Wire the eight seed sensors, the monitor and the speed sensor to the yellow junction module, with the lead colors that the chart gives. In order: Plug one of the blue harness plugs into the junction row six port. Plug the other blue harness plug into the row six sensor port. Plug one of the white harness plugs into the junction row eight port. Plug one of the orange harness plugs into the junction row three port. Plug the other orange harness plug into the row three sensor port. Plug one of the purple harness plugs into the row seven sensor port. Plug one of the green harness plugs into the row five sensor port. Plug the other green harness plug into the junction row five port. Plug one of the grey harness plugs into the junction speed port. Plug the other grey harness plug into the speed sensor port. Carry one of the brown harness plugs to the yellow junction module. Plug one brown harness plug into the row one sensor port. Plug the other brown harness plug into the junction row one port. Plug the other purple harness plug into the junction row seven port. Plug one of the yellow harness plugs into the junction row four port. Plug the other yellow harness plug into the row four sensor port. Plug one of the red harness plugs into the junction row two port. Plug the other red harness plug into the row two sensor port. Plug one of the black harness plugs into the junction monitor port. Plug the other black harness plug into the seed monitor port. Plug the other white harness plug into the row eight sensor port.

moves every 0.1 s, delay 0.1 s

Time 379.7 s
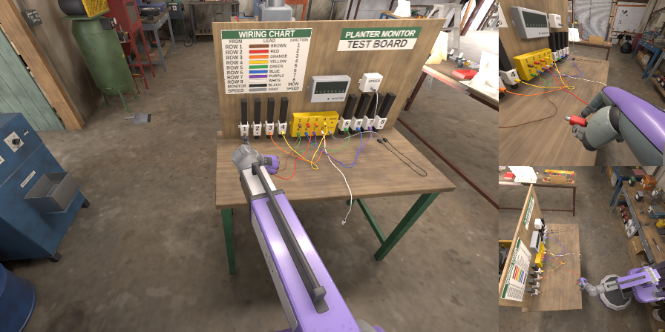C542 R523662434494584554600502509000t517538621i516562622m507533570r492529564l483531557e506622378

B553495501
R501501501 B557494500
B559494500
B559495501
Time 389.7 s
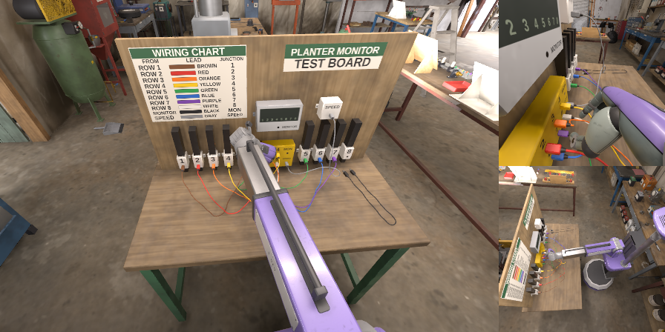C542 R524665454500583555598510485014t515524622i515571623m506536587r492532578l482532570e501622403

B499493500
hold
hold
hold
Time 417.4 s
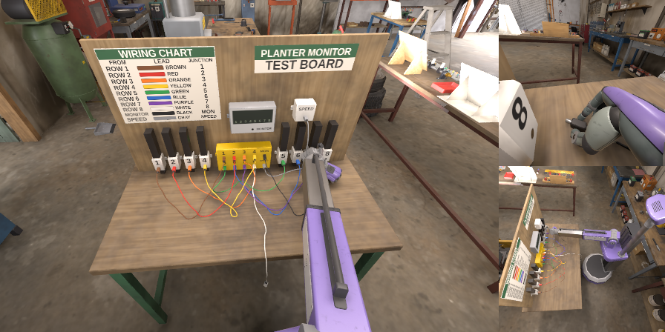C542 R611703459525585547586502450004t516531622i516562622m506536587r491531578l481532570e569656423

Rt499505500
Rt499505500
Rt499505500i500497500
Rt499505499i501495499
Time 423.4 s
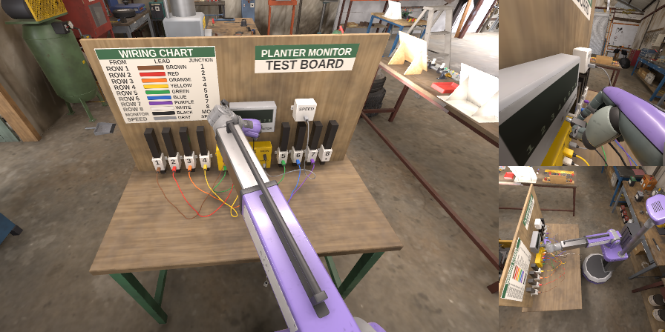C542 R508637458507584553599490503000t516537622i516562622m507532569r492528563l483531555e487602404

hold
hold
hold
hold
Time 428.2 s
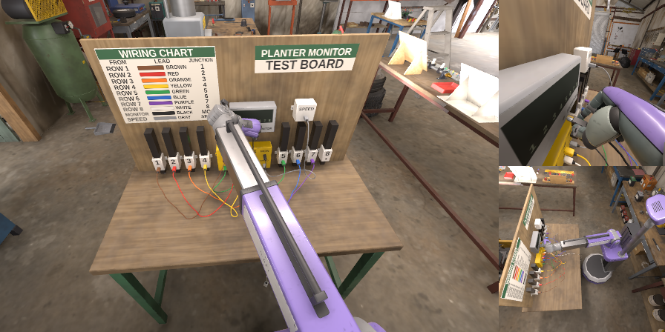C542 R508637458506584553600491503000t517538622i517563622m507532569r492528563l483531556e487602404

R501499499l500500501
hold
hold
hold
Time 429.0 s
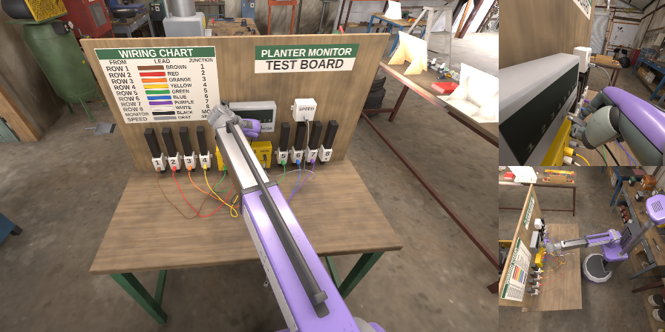C542 R508637458506584553600491503000t518538622i516563622m507532569r492528563l482531556e487602403

R501499499500499500500
R501500500499497499500
R501500502499495499500
R501500503
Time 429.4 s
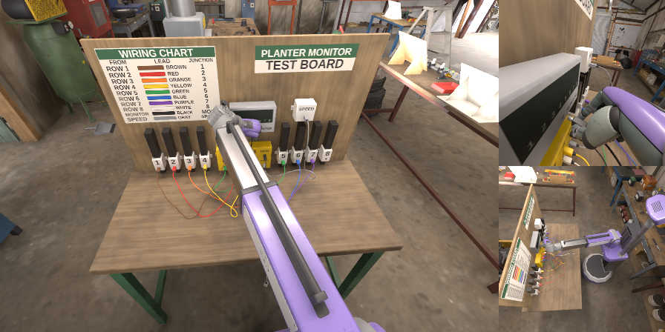C542 R508637458506585553599490506000t517538622i516563622m507532569r492528563l483531556e487602403

R501499503
R501499504
R501498504
R501499505
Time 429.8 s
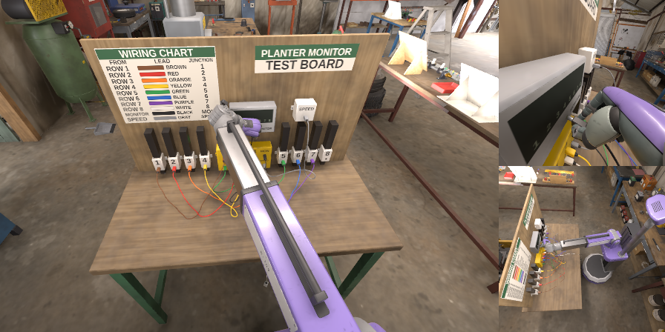C542 R507637460505585552599490508000t517538622i516563622m507532569r492528563l483531556e487602405

R501499504
R501499503t502517493i503481495
Rt503521490i504477493
Rt505525488i505473491
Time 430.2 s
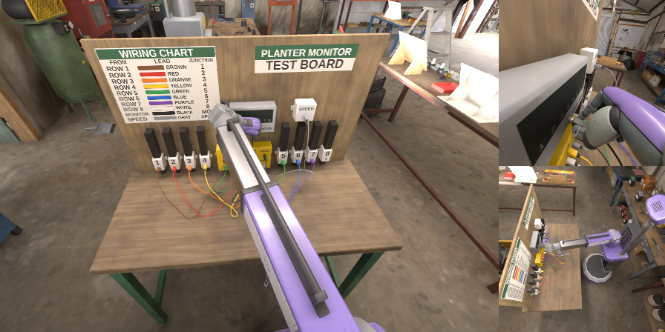C542 R507637461505585553599490508000t515538622i516563622m507532569r492528563l483531556e487602406

Rt505528485i505471488
Rt506531483i506469487
Rt506534481i507466485
Rt506533481
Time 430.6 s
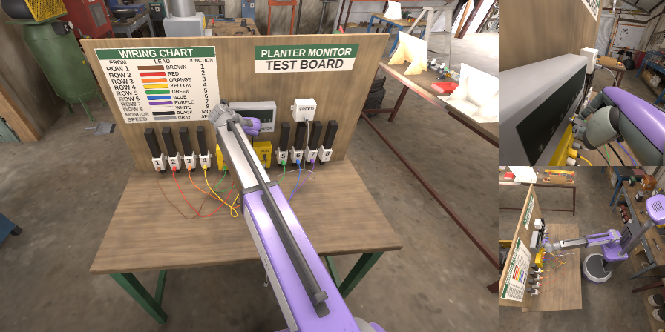C542 R507637461505585553599490508000t516538622i516562622m507532569r492528563l483531556e487602406

R501499501
R500499503500501500500
R500500505500503501500
R500500506500504502500
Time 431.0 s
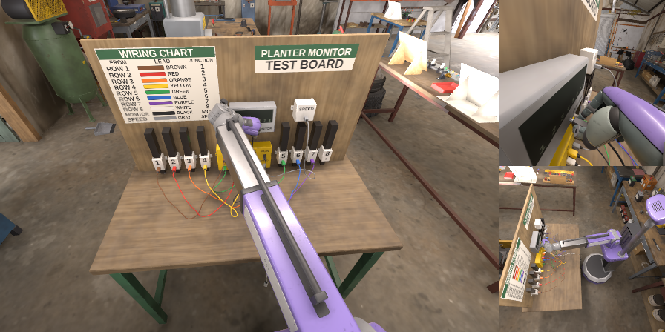C542 R507637462505585552599490507000t515539622i516562622m507532569r492528563l483531556e487602407

R501500506500504503500
R501500506500504505500
R501501507500503507500
R501501507500502508500
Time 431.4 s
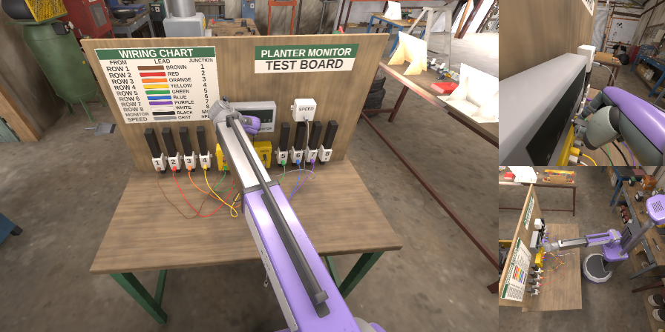C542 R507637463503585552600496500000t513540621i516563622m507532569r492528563l483531556e487600411

R501501507500501509500t510531482i507464484
R500501508500501509500
R500501508500500508500
R500501506500500505500
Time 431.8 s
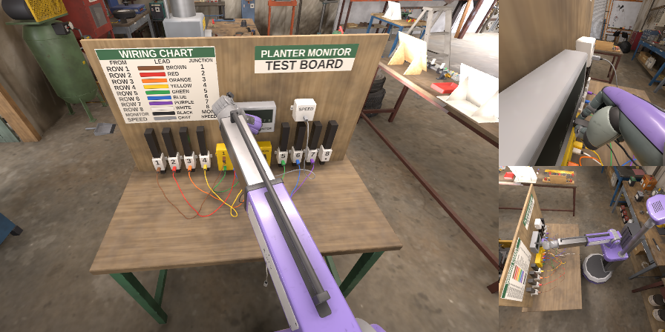C542 R507637465494585552600508498000t512540621i516563622m507532569r492528563l483531556e490597413

Rt512531482
hold
hold
hold
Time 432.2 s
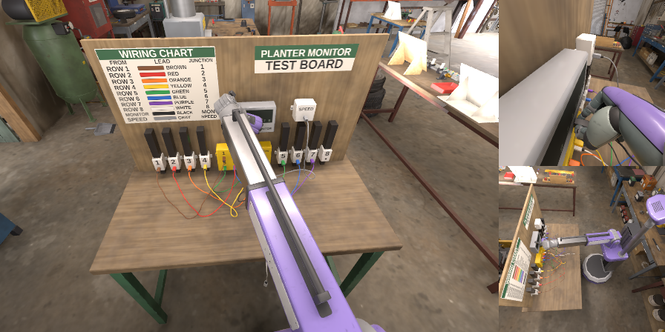C542 R507637465493585552600509498000t512540621i516563622m507532569r492528563l483531556e491597413

hold
hold
hold
Rt513531482i507465484
Rt510523489i505474491
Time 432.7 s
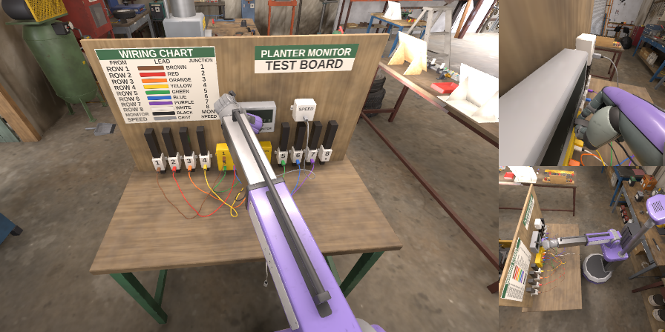C542 R507637465493585552600509498000t512540621i516563622m507532569r492528563l483531556e491597413

R500501502t503507498i501492499r500500499
R501501500t500499500i500501500r501500500l501500500
R501501499r499500500l499500500
Rt500500499r499500500l499500500
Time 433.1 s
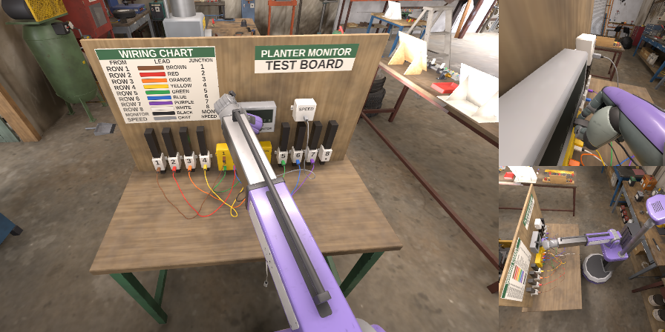C542 R507637464493585552600510498000t512538621i515564623m507532569r493528563l483531556e491597412

Rt500499500i500501500l500500501
R501494496t500497500i499503500l501500500
R502474484t501490500i499507500m500500503r500500503l501500502
R504454471t502487500i500510500m500502511r500501509l500500508
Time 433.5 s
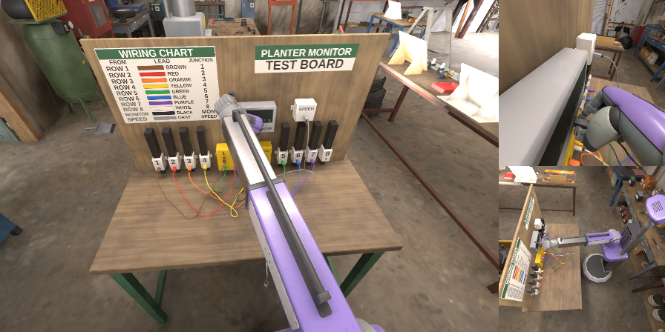C542 R507636464493585552600510498000t512537621i515566623m507532569r492528564l482531556e492596411

R504443466t502490501i500506500m500501508l501500509
R504446470i500501500m499503508r500501505l500501509
R503467482i500497500m499502507r500501503l500501504
Rt501500500m500502507r500501503
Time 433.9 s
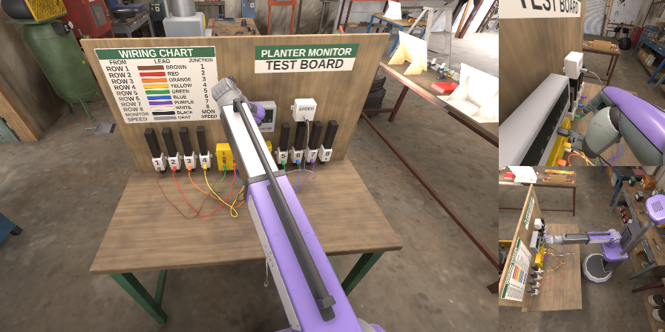C542 R508616452492585552600510499014t514525622i515574623m507534579r492529573l482531565e493579400

Rm500501505r500501503l500501502
R500499500m500501503r500501503l500501502
Rl500501504
Rm500501501r499501502
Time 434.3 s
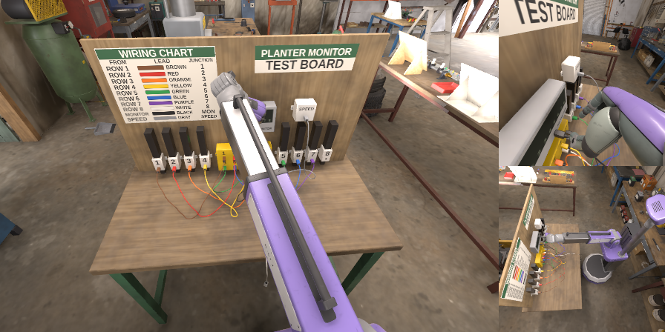C542 R509613450492585552600510498014t515524622i515571623m506535586r492530576l482532567e493577399

B500497500
B499490501
B497481503
B495471504
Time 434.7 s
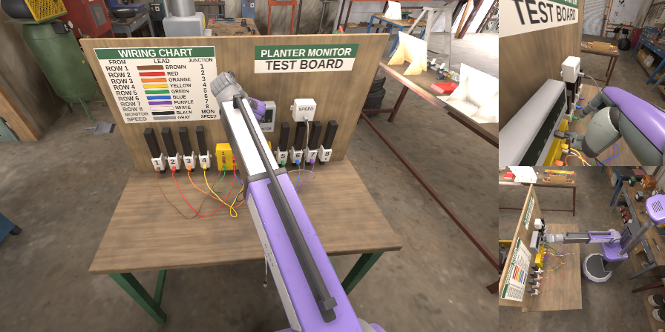C542 R509613450493585552600510498014t515525622i515571623m506536587r491531578l482532570e495577399

B494462505
B493454506
B493447506
B492441507
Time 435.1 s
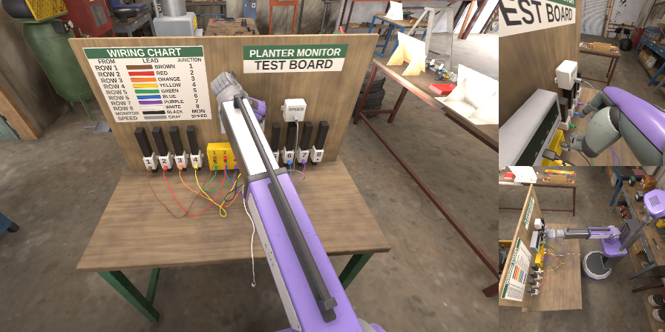C542 R509613450493585552600510498014t515525622i515571623m506536587r491532578l482532570e496577399

B491436508
B490433509
B490431509
B490430509
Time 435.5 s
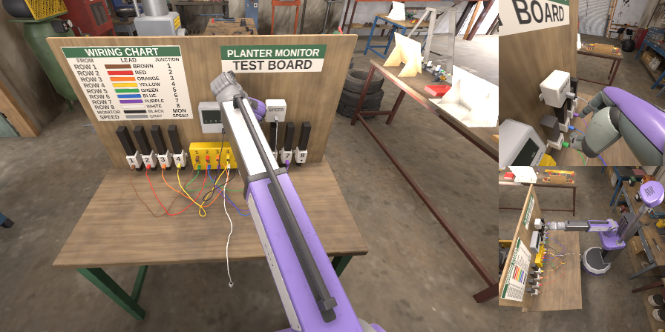C542 R509613450493585552600510498014t515525622i515571623m506536587r491532578l482532570e493577399

B490432508
B490434508
B491437508
B492443507
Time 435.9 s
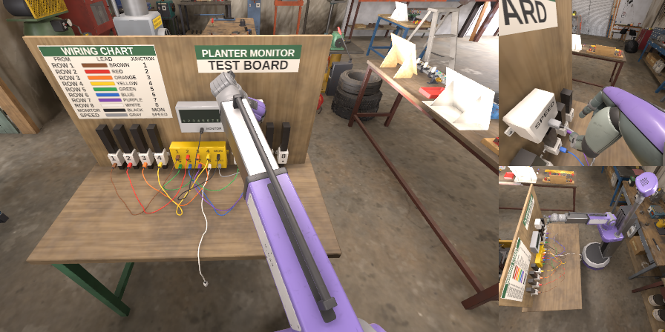C542 R508613450492585552600510498014t515525622i515571623m506536587r491532578l482532570e493577399

B492449506
B493456506
B495465505
B496473503
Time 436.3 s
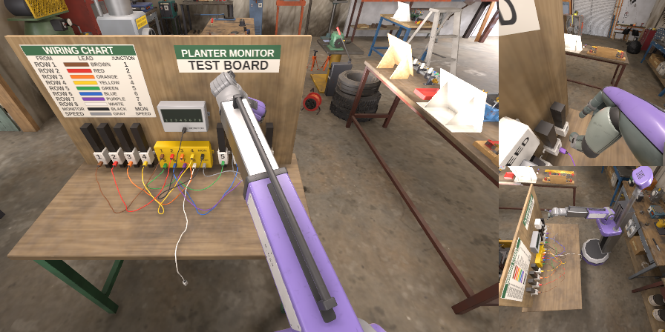C542 R508613450492585552599510499014t515525622i515571623m506536587r491532578l482532570e494577399

B498484502
B499493501
hold
hold
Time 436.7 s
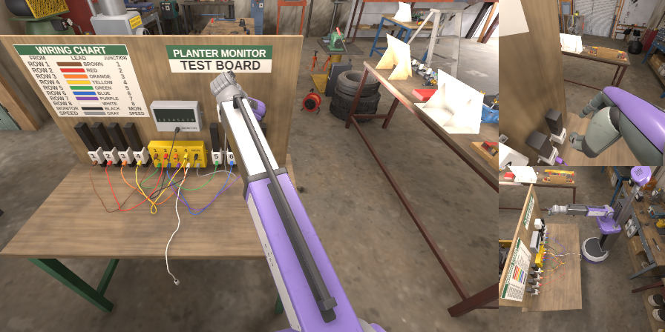C542 R508613450492585552599510499014t515525622i515571623m506536587r491532578l482532570e492577399

hold
hold
R499500489500500499500
R496502476
